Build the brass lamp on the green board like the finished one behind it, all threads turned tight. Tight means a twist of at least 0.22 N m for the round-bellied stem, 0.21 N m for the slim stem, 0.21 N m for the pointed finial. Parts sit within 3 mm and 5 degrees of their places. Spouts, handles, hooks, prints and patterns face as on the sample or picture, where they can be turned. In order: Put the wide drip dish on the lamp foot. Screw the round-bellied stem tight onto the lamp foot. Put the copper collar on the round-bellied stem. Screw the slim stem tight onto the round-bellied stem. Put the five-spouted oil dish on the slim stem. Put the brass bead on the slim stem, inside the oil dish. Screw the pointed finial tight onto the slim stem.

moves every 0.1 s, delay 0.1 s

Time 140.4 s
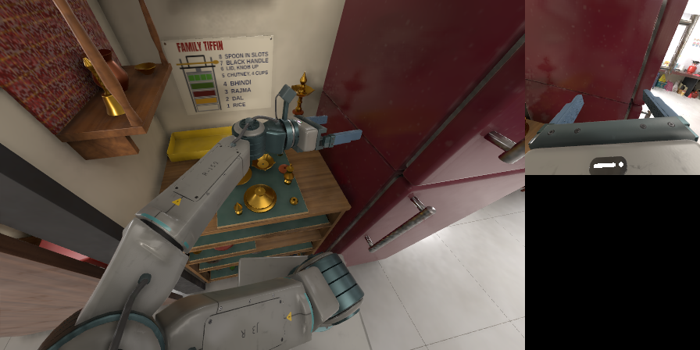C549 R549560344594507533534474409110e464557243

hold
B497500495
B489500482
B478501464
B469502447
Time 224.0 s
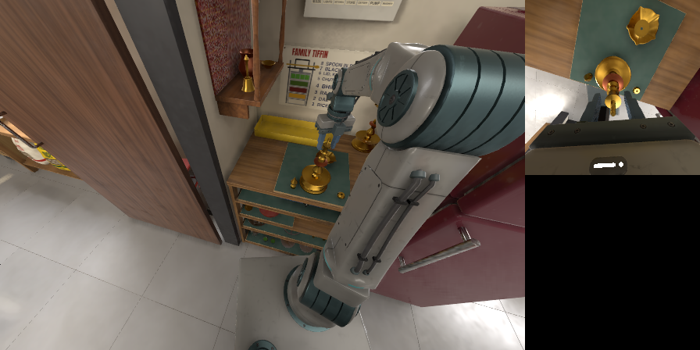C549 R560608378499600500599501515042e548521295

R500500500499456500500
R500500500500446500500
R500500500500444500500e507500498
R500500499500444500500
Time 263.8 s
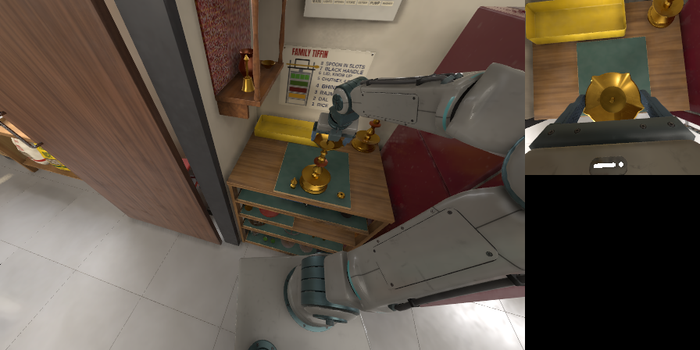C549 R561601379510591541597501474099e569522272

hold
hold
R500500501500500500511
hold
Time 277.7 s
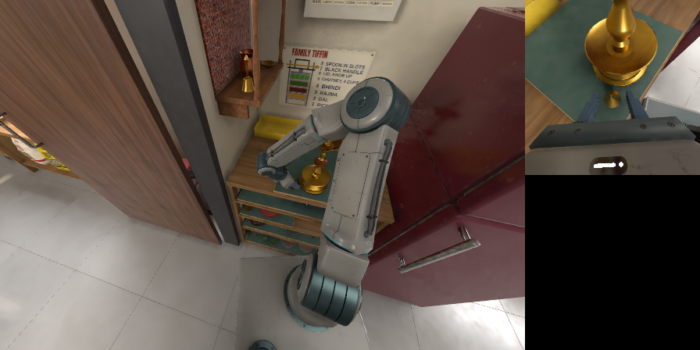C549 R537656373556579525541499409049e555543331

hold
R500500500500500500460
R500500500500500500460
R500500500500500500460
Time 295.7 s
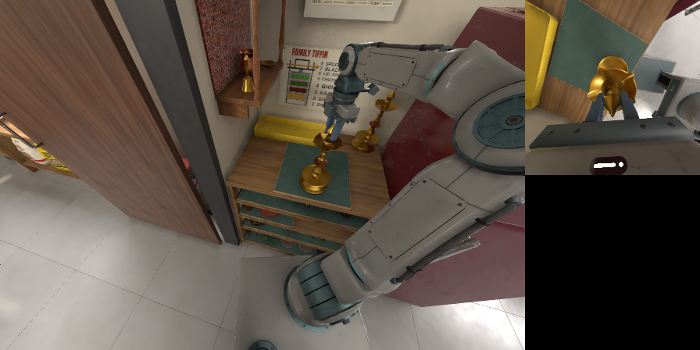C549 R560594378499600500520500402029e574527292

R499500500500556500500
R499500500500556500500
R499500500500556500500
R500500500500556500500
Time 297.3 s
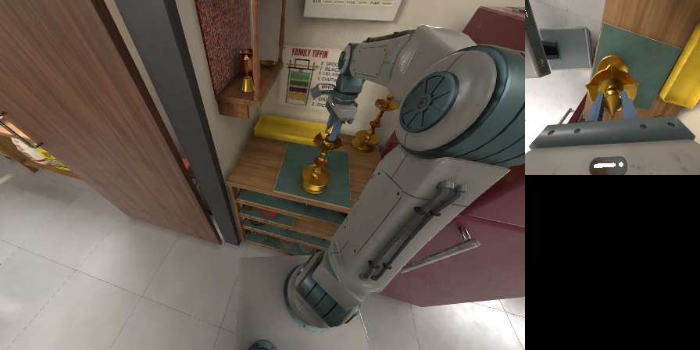C549 R560594378499600500501500600029e553521291

R500500500500557500500
R500500500500557500500
R500500500500556500500
R500500500500543500500
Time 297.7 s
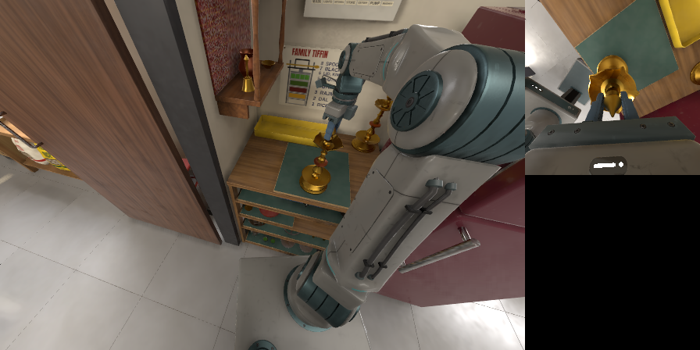C549 R560594378499600500575501566029e550520292

R500500500500521500500
R500500500500506500500
hold
hold
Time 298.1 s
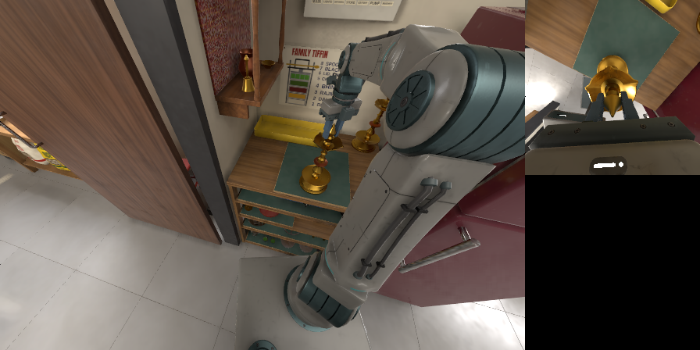C549 R560595378499600500595501531029e549520292

R500500500500500500515
hold
hold
hold
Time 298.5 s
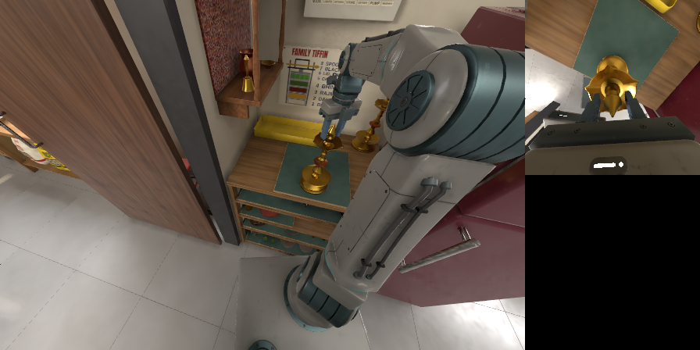C549 R560595378499600500595501531044e549520292

R500500500500487500500
R500500500500465500500e505500498
R500500500500450500500
R501500500500445500500
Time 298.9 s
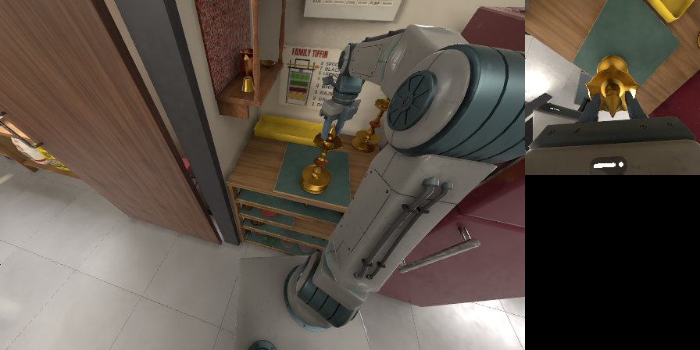C549 R560595378500600500585501553044e550520292

R500500500500444500500
R500500500500443500500
R500500500500443500500e507501499
R500500500500444500500
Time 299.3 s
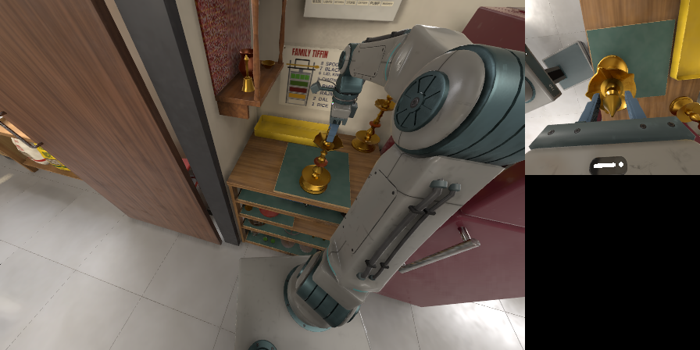C549 R560595378500600500518500598044e552520292

R500500499500444500500
R500500499500444500500
R500500500500444500500
R500500500499444500500e510502500
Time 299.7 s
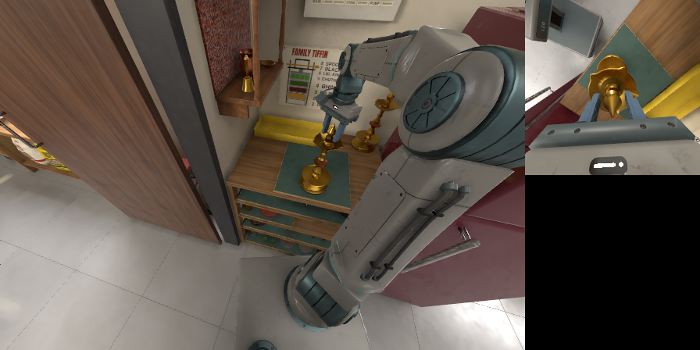C549 R560595378499600500439499579044e554521291

R500500500499444500500
R501500500500444500500
R500500500500444500500
R500500500500444500500e512503499
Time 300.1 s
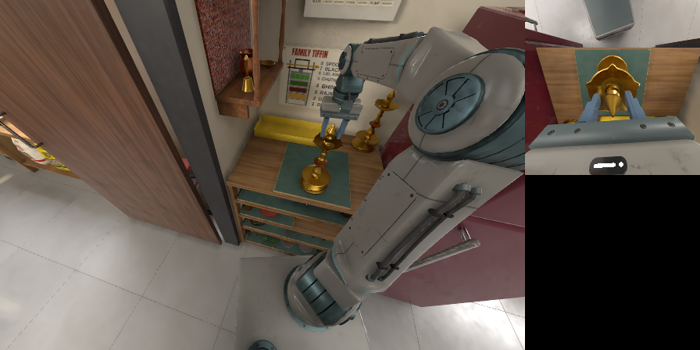C549 R560595378499600500400499508044e557521291

R500500500500444500500
R501500500500444500500
R499500500500444500500e515504500
R500500500500444500500
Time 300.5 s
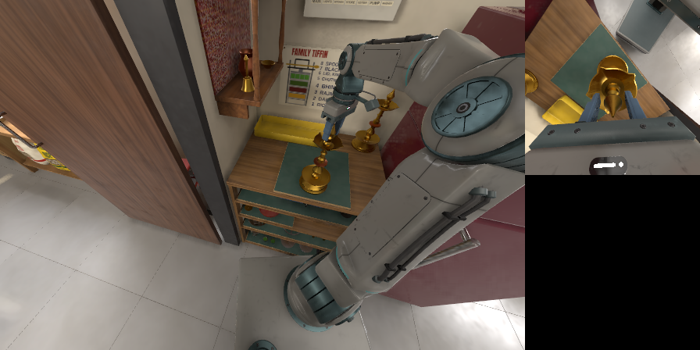C549 R560594378499600500428499431044e562523291

R501500500500444500500
R500500500500444500500e523509501
R500500500500444500500
R501500500500444500500
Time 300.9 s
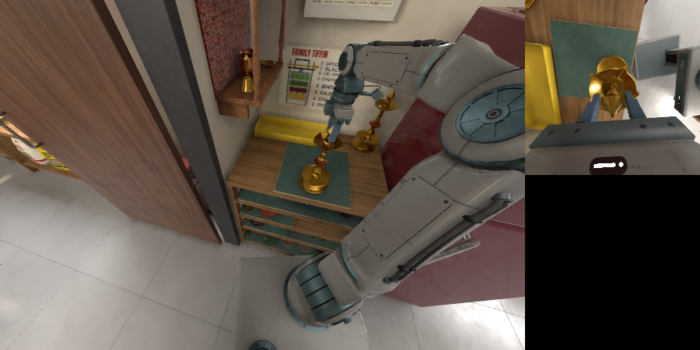C549 R560594378499600500503500400044e571525291

R500500500500444500500
R499500501500444500500e530517506
R500500500500444500500
R501500500500445500500
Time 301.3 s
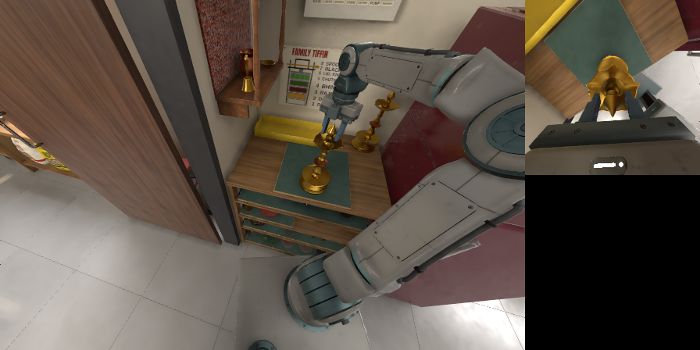C549 R560594378499600500577500436044e583531293

R500500500500457500500
R499500500500479500500
hold
R499500500500500500500
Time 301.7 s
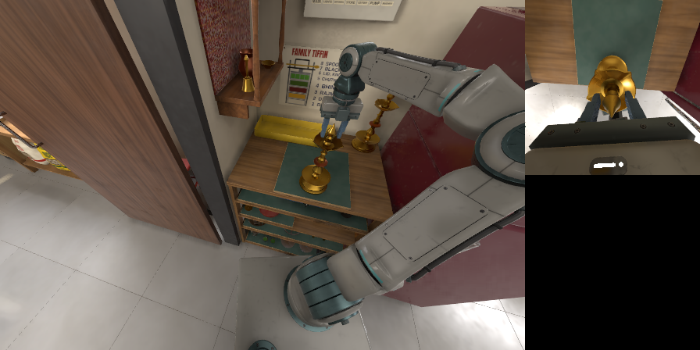C549 R560595378499600500600501490044e591538295

R500500500500500500460
R501500500500500500460
R500500500500500500460
R500500500500501500490
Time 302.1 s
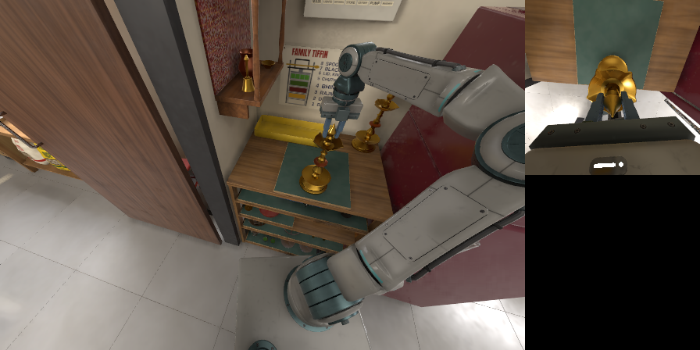C549 R560595378499600500600501491029e591538295

R500500500500513500490
R500500500500535500490
R500500500500550500500
R500500500500555500500
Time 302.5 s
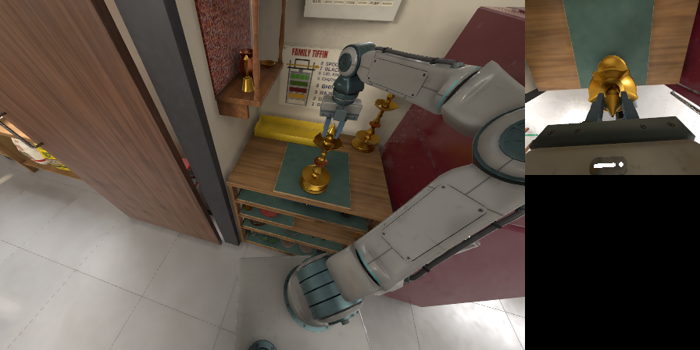C549 R560595378499600500594501467029e587535295

R500501500500556500500
R500501500500556500500e475486495
R500501500500556500500
R500501500500556500500
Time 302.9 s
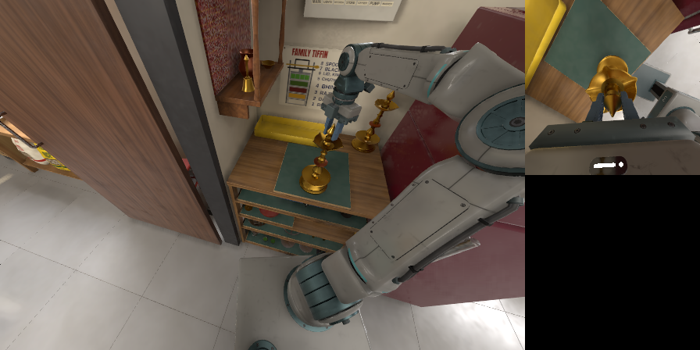C549 R560595378499600500539500408029e576528292

R500501500500556500500
R500501500500556500500e480493498
R500501500500556499500
R500501500500556499500
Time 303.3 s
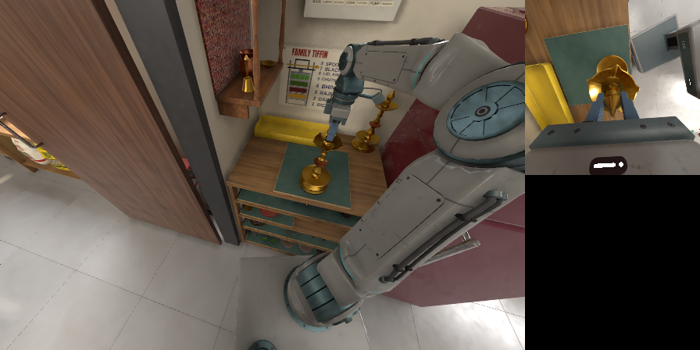C549 R560595378499600500458499409029e566524291

R500501500500556500500
R500501500500556500500e490497500
R500501500500556500500
R500501500500556500500
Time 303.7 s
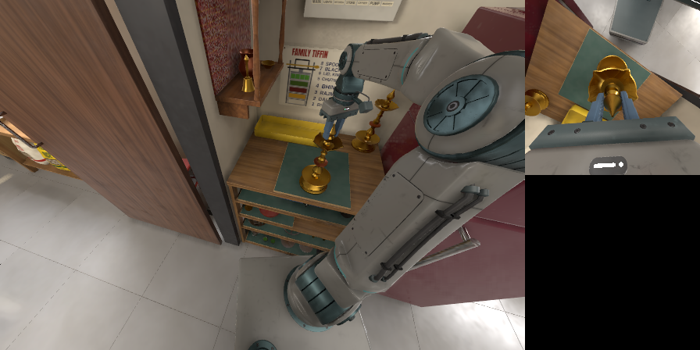C549 R560595378499600500404499471029e559522291

R500501500500556500500
R500501500500556500500
R500501500500556500500
R500501500500556500500e497500501
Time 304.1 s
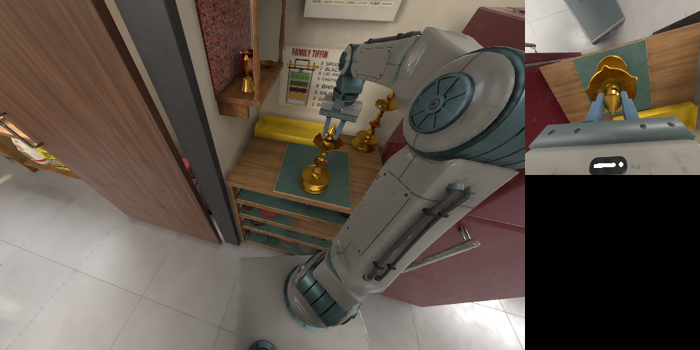C549 R560595378499600500414499551029e555521291

R500501500500556500500
R500501500500556500500
R500501500500556500500
R500501500500556500500
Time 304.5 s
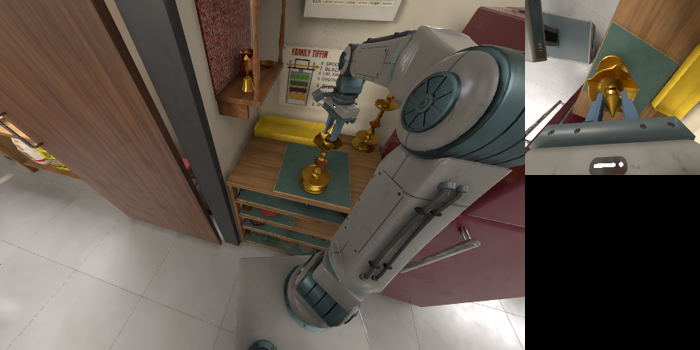C549 R560595378499600500481500598029e553521291

R500501500500556500500
R500501500500556500500
R500501500500556500500
R500501500500556500500
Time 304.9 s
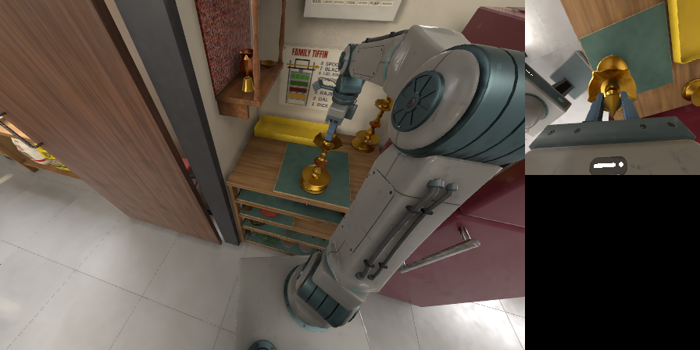C549 R560595378499600500560500580029e550520292

R500501500500544500500
R500501500500522500500
hold
hold
